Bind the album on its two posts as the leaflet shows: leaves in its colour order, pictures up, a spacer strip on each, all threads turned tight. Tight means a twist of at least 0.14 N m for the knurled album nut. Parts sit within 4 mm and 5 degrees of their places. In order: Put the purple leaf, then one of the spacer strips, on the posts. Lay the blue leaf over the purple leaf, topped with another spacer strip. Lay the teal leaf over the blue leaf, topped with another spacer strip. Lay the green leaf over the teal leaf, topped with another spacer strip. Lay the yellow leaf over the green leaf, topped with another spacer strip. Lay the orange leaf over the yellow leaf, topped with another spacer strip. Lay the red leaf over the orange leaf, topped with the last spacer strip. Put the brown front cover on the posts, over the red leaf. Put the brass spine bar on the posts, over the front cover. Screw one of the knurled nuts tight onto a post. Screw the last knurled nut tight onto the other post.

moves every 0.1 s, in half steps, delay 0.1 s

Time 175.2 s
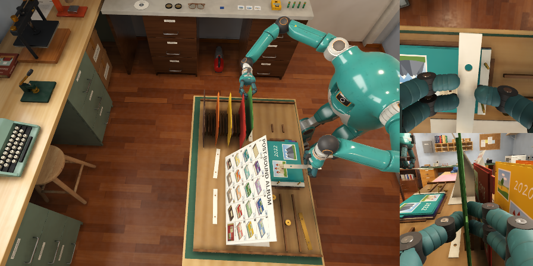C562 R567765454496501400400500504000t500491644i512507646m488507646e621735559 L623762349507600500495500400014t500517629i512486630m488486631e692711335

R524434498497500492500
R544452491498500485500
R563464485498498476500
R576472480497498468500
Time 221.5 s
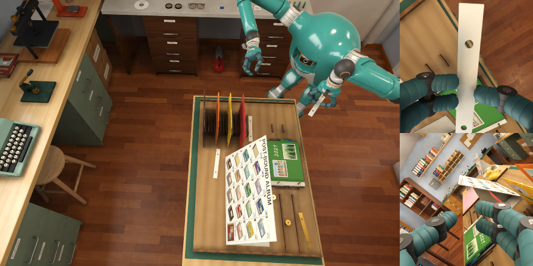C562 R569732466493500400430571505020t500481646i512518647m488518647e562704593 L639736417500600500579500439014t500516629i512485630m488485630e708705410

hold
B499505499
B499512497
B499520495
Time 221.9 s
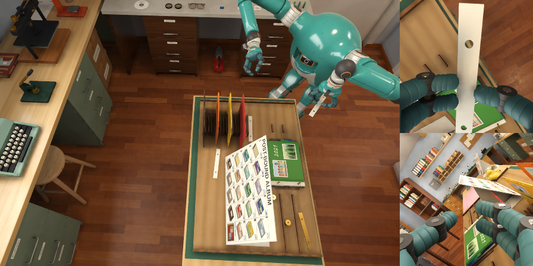C562 R570732465492500400430571505020t500481646i512518647m488518647e564704592 L640736416500600500579500438014t500516629i512485630m488485630e709705409

B499526493
B499528493
B500526493
B500521495
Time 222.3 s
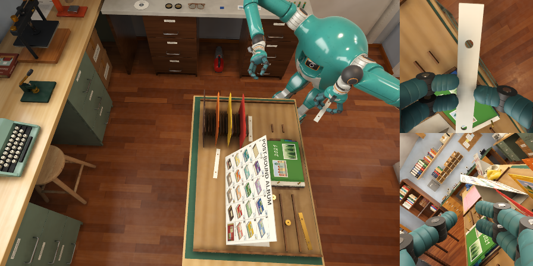C562 R576732458490500400430571507020t500481646i512518647m488518647e572704585 L645736408500600500577500437014t500516629i512485630m488485630e713705399

B500513497
hold
hold
hold
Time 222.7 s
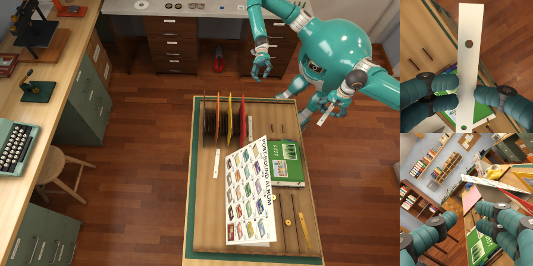C562 R578732456490500401430571507020t500481646i512518647m488518647e574704583 L646736405500600500577500436014t500516629i512485630m488485630e715705396

hold
hold
hold
hold
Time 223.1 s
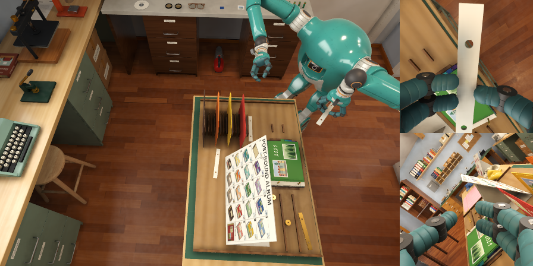C562 R577732456490500401430571507020t500481646i512518647m488518647e574704583 L646736405500600500577500436014t500516629i512485630m488485630e715705397

hold
B500502500
B500506498
Li500503499m500502500 B500511497
B499516496
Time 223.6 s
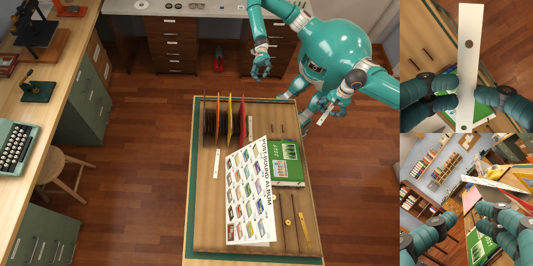C562 R578732455489500401430571507020t500481646i512518647m488518647e575704582 L646736404500600500577500436014t500516629i512485630m488485631e715705394

B499521495
B499526493
B500529492
B500532492
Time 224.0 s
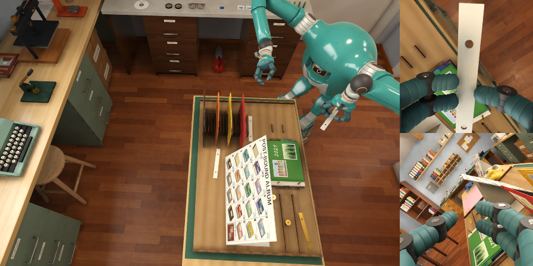C562 R583732449487500401430571509020t500481646i512518647m488518647e583704576 L650736396500600500576500435014t500516629i512485631m488485631e719705386

B499534491
B499536491
B499537490
B499537490
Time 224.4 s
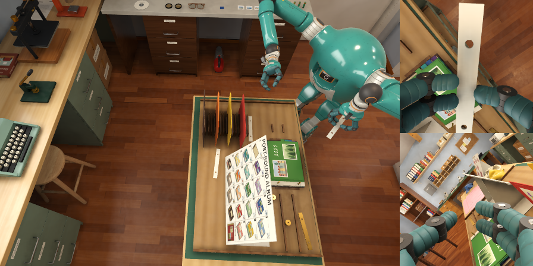C562 R590732439485500401430571511020t500481646i512518647m488518647e593704566 L656736385500600500574500432014t500516629i512485631m488485631e724705373

B499536490
B499535491
B500534491
B500531492
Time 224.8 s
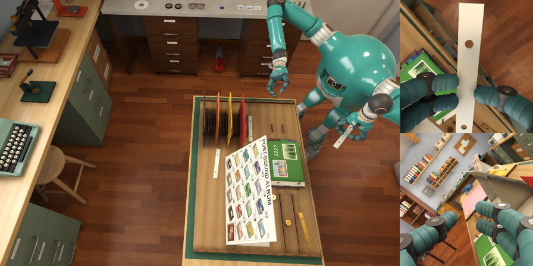C562 R596732430482500402431571513020t500481646i512518647m488518647e603704557 L660736374500600500572500430014t500516629i512485631m488485631e728705359

B499528493
B499524494
B499520495
B500515496
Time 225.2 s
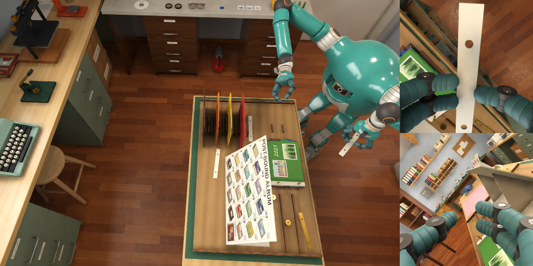C562 R600732423480500402431571514020t500481646i512518647m488518647e609704550 L664736366500600500570500429014t500516629i512485631m488485631e731705350

B500510497
B500505498
B504504498
B515510496
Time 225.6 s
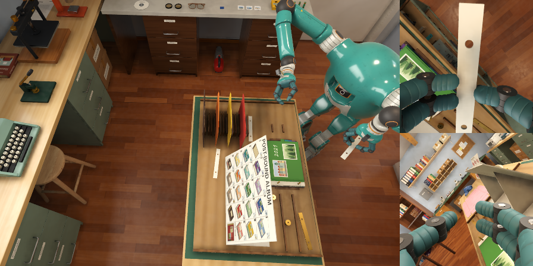C562 R601732421479500402431571515020t500481646i512518647m488518647e611704548 L664735364500600500570500429014t500516629i512485631m488485631e731705347

B526517493
B530519492
B524515493
B511507497
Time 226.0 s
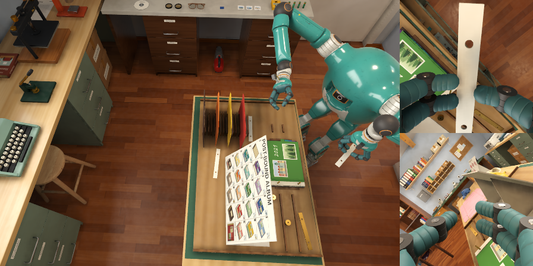C562 R592733411477501403432571516020t500481646i512518647m488518647e606704539 L654736352500600501569500427014t500516629i512485631m488485631e722705336

hold
hold
hold
hold
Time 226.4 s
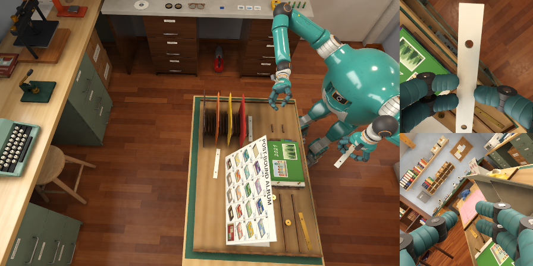C562 R593732413477500403431571516020t500481646i512518647m488518647e606704539 L655735353500600500568500427014t500516629i512485631m488485631e721705336

Lt500497499i500504498m500503499
hold
hold
hold
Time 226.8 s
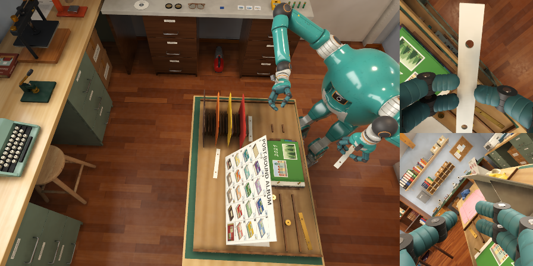C562 R593732412477500403431571516020t500481646i512518647m488518647e606704539 L655736353500600500568500427014t500516630i512485630m488485631e721705336

R497500503t500501500m500499500 L499502499
R482500522500498508500t500505500i500495500m500495500 L493508499500506500500
R466500542502496515500 L484514499500512500500
R455500554502496518500t500505500i500495500m500495500 L477516498501516499500
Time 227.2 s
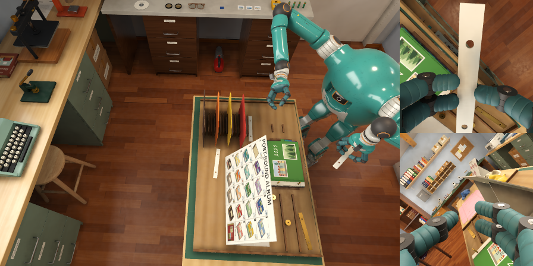C562 R589732416478499402427567516014t500484646i512515647m488515647e606707544 L653737353500600500565500424014t500517630i512485630m488485631e720705335

R457498555504494520500t500504499i500498499m500497499 L477518498500516497500
R457500555504494520500t500501500i500499500m500499500 L479520497499516499500
R458502554504496520500i500499500m500499500 L477520495500516500500
R461502548502496518500 L473520497501518499500
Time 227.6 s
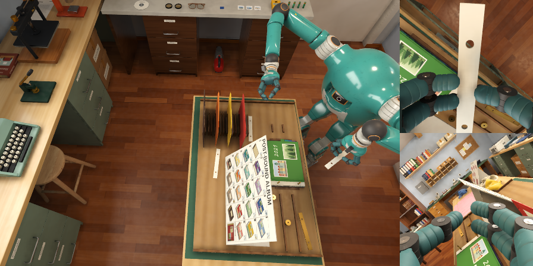C562 R580732428482499402418555514009t500487645i512513646m488513646e610716556 L648741352501600501556500417014t500517630i512485630m488485631e716706336

R465502544502496518500 L473522497501520499500
R466504542502496515500 L473524497501520499500
R458512554502496518500 L463532493500526500500
R445526571504494525500 L446546491500540497500
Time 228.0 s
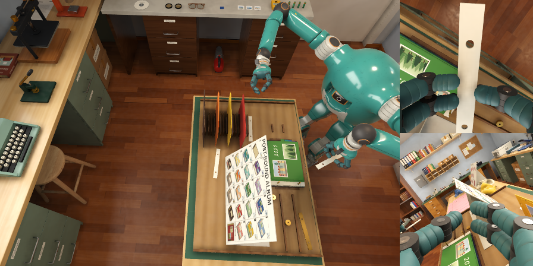C562 R572733438484498401411544513008t500487645i512512646m488512646e613718562 L641747351503600501541500409014t500517630i512485630m488485631e710708336

R436548580505492530500 L436554492501546496500
R438566579505492530500 L436552492500544497500
R443574573504494528500 L447544492499538499500
R446576570505494527500 L460536493500532500500
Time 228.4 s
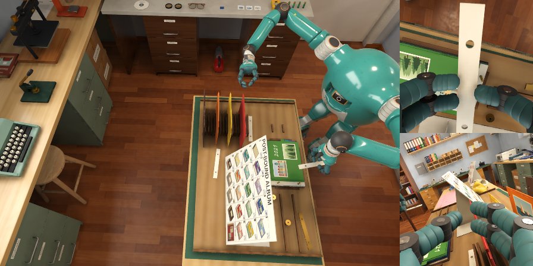C562 R558746455490498401403523509008t500487645i512512646m488512646e614721564 L629758349506600500510500401014t500517630i512485630m488485631e698712338

R446576570505494527500 L469528495501524499500
R447576568504494525500 L476520497501518499500e476500511
R453568560504496523500e474526473 L483512498499510499500e485500508
R462552547502496518500 L493504499499504501500t500496498i500502499e496500502
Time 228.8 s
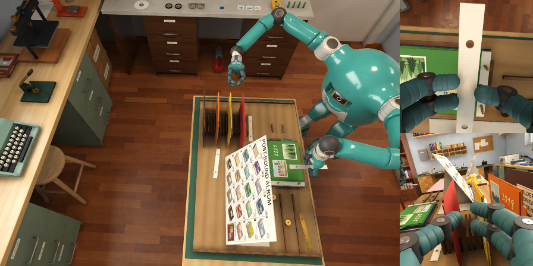C562 R547762470494500400400505506008t500487645i512512646m488512646e609727559 L623762348508600500496500400014t500517630i512485630m488485631e692714340

R477530528500498511500
R492516512502500504500
hold
hold
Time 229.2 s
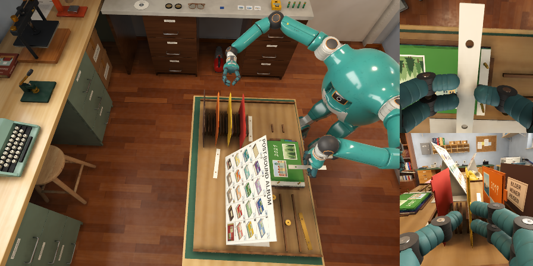C562 R544766473495500400400500505008t500487645i512512646m488512646e607729557 L623763348507600500496500400014t500516630i512485630m488485631e693714340

hold
R495516476
R491532454
R491546437
R489548435
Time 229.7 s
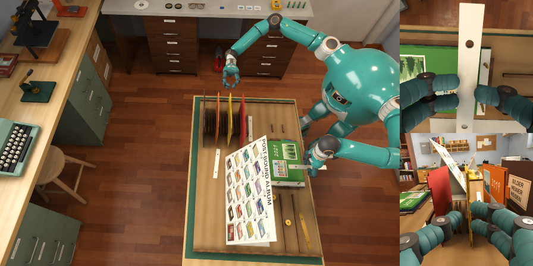C562 R543771467495500400400500505008t500487645i512512646m488512646e603733552 L623763348507600500496500400014t500516630i512485630m488485631e693714340

R492538444
R494520459
R496508469
R499504472
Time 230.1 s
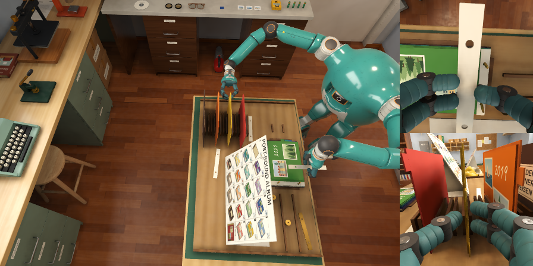C562 R541777456495500400400500505008t500487645i512512646m488512646e599737545 L623763348507600500496500400014t500516630i512485630m488485631e693714340

R499502472
R499500475
R499498475
R498498476
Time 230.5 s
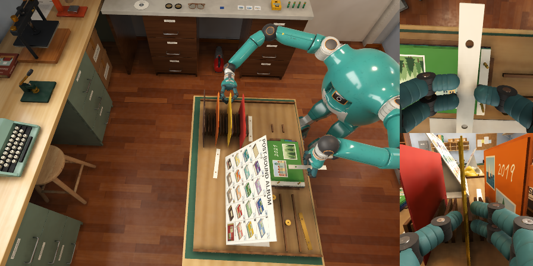C562 R541778450495500400400500505008t500487645i512512646m488512646e598738542 L623763348507600500496500400014t500516630i512485630m488485631e693714340

R498500485
hold
R500500500
Rt500504500i500496500m500496500
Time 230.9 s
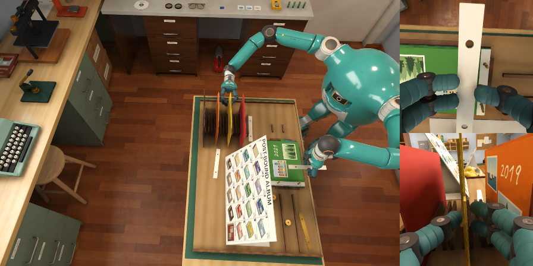C562 R541778447495500400400500505008t500487645i512512646m488512646e598738540 L623763348507600500496500400014t500516630i512485630m488485631e693714340

Rt500505500m500495500
Rt500505500i500495500
Ri500495500m500495500
Rt500505497i500497498m500496498
Rt500515492i500490495m500489495
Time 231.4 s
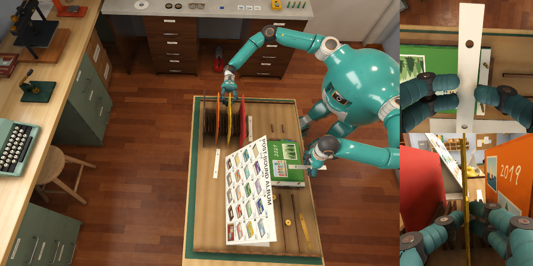C562 R541778448495500400400500505002t500490646i512509647m488508647e598738541 L623763348507600500496500400014t500516630i512485630m488485631e693714340

Rt500524486i500483491m500483491
Rt500525485i500481490m500481490
Rm500481490
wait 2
R502490515
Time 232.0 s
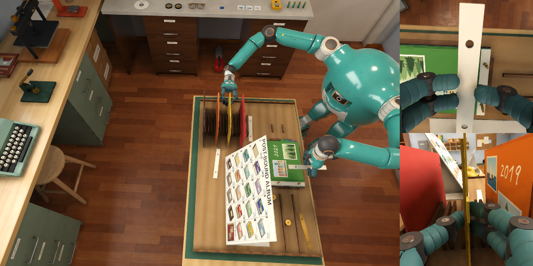C562 R541778447495500400400500505000t500492645i512508646m488507646e598738540 L623763348507600500496500400014t500516630i512485630m488485631e693714340

R504478531
R502456530
R502434515
R502410504e516448518
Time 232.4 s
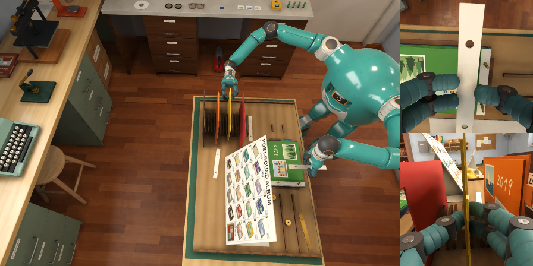C562 R542769453495500400400500505000t500492645i512508646m488507646e600733546 L623763348507600500496500400014t500516630i512485630m488485631e693714340

R500396503
R499386501
R499388501499498499500
R500390500
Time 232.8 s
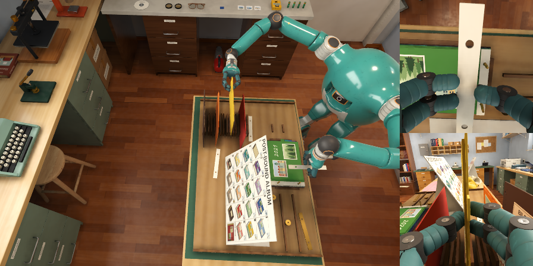C562 R542746453496500400400500504000t500492645i512508646m488507646e604722550 L623763348507600500496500400014t500516630i512485630m488485631e693713340

R503400500499500499500
R515422498497500492500
R531450496497500483500
R556484489496500469500
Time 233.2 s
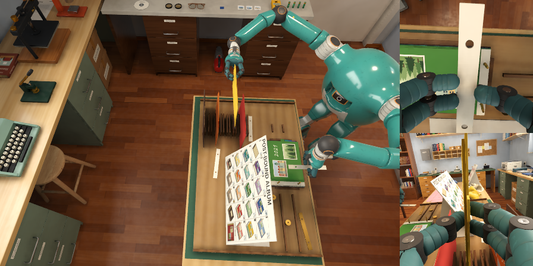C562 R545729452496500400400507504000t500492645i512508646m488507646e608716554 L623763348507600500496500400014t500516630i512485630m488485631e693713340

R579508486497500456500
R591520484498500449500
R597522484495500446500
R600524481497500445500
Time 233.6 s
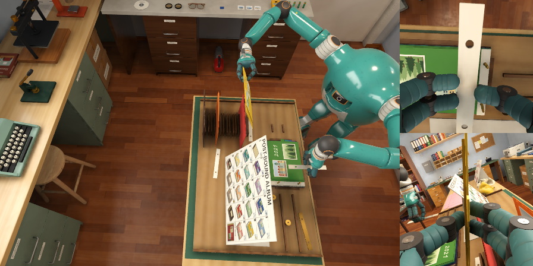C562 R564732449495500400409541504000t500492645i512508646m488507646e615716563 L623763348507600500496500400014t500516630i512485630m488485631e693713340

R600524481497498445500
R600524481497498445500
R598528479497498445500
R595536477497500445500
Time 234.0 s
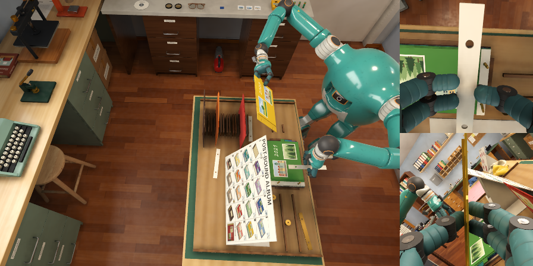C562 R585737445495500400433574503000t500492645i512508646m488507646e619718569 L623763348507600500496500400014t500516630i512485630m488485631e693713340

R590546471495500446500 Lt500496497i500501500m500503498
R579562465497498448500e475502477
R569574458498498449500e457502452
R562582454498500452500e444508434 L500500500
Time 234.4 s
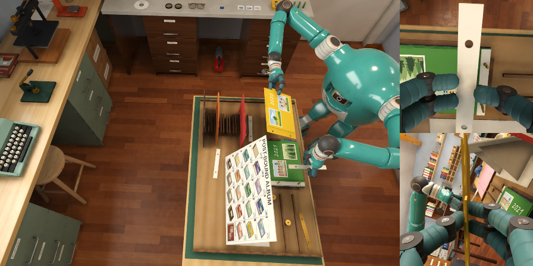C562 R603750438496500400467594501000t500492645i512508646m488507646e615719564 L623763348507600500496500400014t500516629i512485631m488485631e693714340

R556586451498500455500
R546576445497500462500
R534560431499502469500
R519540412499502480500e448522380
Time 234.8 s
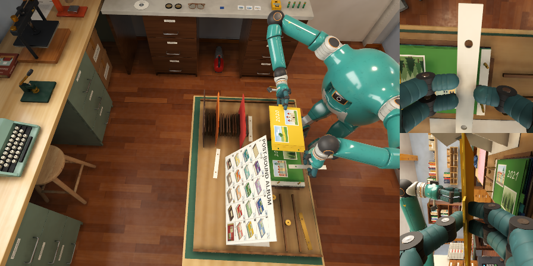C562 R613766426496500400496600500000t500492645i512508646m488507646e601724545 L623763349507600500496500400014t500516629i512485631m488485631e693714340

R508522398500500492500e459510377
R499510392
R496504395
R495504414
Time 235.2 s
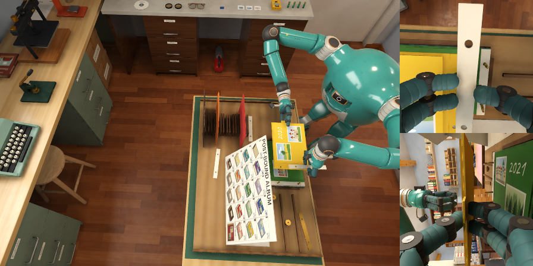C562 R614769403496500400500600500000t500492645i512508646m488507646e594727520 L623763348507600500496500400014t500516629i512485631m488485631e693714340

R496502436e498502435
R497500468
hold
R500498500
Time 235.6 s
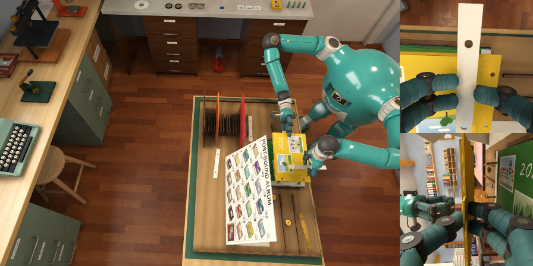C562 R613770395496500400500600500000t500492645i512508646m488507646e594727511 L623763348507600500496500400014t500516629i512485631m488485631e693714340

hold
R500502500 Lt500497499i500503499
R496514502499498501500
R493528502499496504500
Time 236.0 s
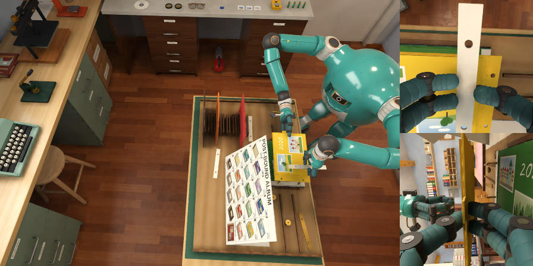C562 R613771395496500400499600500000t500492645i512508646m488507646e594728511 L623763348507600500496500400014t500516629i512485631m488485631e693714340

R494532500
R497528500
R500516500
hold
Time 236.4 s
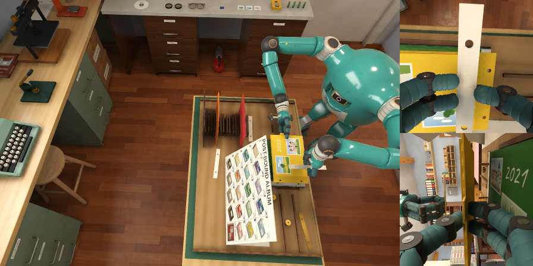C562 R612777395497500400498600500000t500492645i512508646m488507646e593733511 L623763348507600500496500400014t500516630i512485631m488485631e693714340

hold
R501506501
R501514501
R500516500
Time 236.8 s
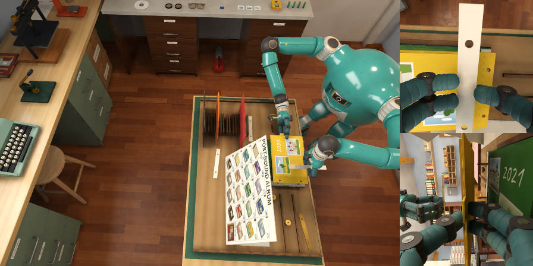C562 R612778395497500400498600500000t500492645i512508646m488507646e593734510 L623763348507600500496500400014t500516630i512485631m488485631e693714340

R500514500500498500500
R500510497506498500500
R501506496513500498500
R501502496
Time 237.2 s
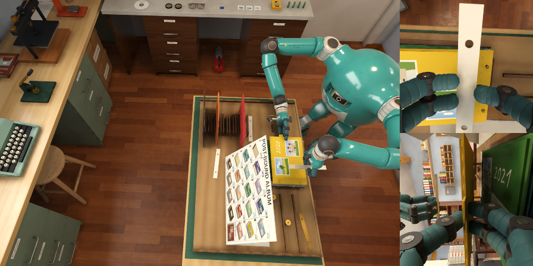C562 R612780394498505400499600505000t500492645i512508646m488507646e593733510 L623763348507600500496500400014t500516630i512485631m488485631e693714340

R500500500504500501500
hold
hold
hold
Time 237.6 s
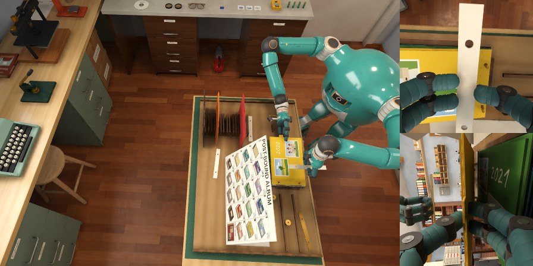C562 R612781394498507400498600507000t500492645i512508646m488507646e593732510 L623763348507600500496500400014t500516630i512485631m488485631e693714340

R500500500
R500500500506500500500t500512494i500490496m500490496
R501500501515500498500t500500501i500499500m500499500e505462491
R501500501524500498500t500499500i500501500m500502500
R500502500528500499500t500498500i500503500m500503500
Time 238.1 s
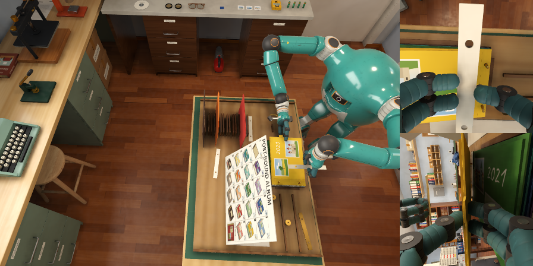C562 R613781394498517401499599517002t500490646i512509646m488508647e594725508 L623762348507600500496500400014t500516630i512485631m488485631e693714340

R499504501531500499500t500497499i500504500m500504500
R500508503535500497500t500492500i500508500m500508500
R500510503538500497500i500509500
R500510503538500497500
